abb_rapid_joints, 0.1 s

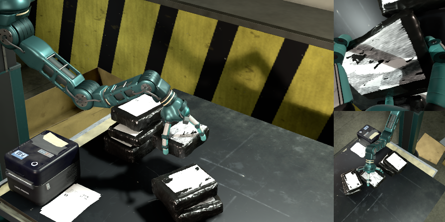R joints -14 51 71 12 -73 165, 690 180 967, 16 8 -98, -85 -49 -18, 148, tips 0 -86 151, 68 39 153, -83 48 144. Torso joints 630. Camera 1447 -1010 1909, -49 71 -51, 81 58 4
MoveAbsJ [-13.9,50.7,70.7,12.4,-72.6,165.4], vmax, fine, tool0;
g_MoveTo 147.8;
Set_thumb [0.0,-86.1,150.8];
Set_index [68.2,39.3,153.0];
Set_middle [-83.1,48.0,143.6];
Set_torso [630.3];

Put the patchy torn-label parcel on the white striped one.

MoveAbsJ [-10.2,53.5,66.0,11.0,-69.2,166.6], vmax, fine, tool0;
g_MoveTo 142.1;
Set_thumb [-2.0,-58.7,156.7];
Set_index [51.1,26.3,157.0];
Set_middle [-58.6,24.5,153.6];
